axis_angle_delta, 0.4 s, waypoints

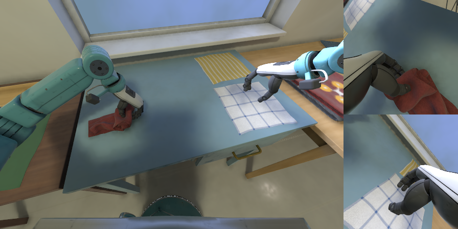R 517 -295 904, 0 0 -100, 91 42 0, 46, tips 15 17 124, 21 77 125, 4 78 125. L 484 171 813, -7 39 -92, -16 90 40, 21, tips 15 -27 125, 21 -64 125, 4 -62 125. Base. Head 0 54. Camera 204 0 1210, 58 0 -81, 0 -100 0

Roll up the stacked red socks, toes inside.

right position: 0.0 0.0 0.0; rotation: -0.77 0.02 0.63 0.2; gripper: 4.6; thumb: 0.0 0.0 0.0; index: 0.0 0.0 0.0; middle: 0.0 0.0 0.0
left position: 0.0 0.1 -0.3; rotation: -1.00 0.00 -0.02 0.5; gripper: 0.0; thumb: 0.0 -0.4 -0.1; index: 0.0 0.8 0.0; middle: 0.0 0.9 0.0
base: 0.0 0.0 0.0
head: 0.1 -0.1
